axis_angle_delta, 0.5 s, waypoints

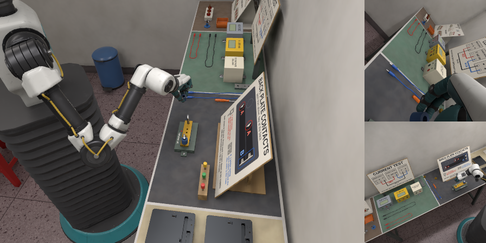R 467 -238 191, 32 -4 -94, 63 76 18, 14, tips 16 30 124, 23 61 125, 6 58 125, -10 43 56, -22 42 51. Base. Camera 108 -978 877, 30 64 -71, 88 -47 -5

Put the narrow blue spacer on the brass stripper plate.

position: 0.7 -0.7 -5.3; rotation: -0.91 0.01 0.42 10.1; gripper: 0.0; thumb: 0.0 1.0 -0.3; index: -0.1 -0.3 -0.1; middle: 0.0 -0.7 -0.3; ring: 0.0 -0.1 0.0; little: 0.1 0.0 0.0
base: 0.0 0.0 0.0
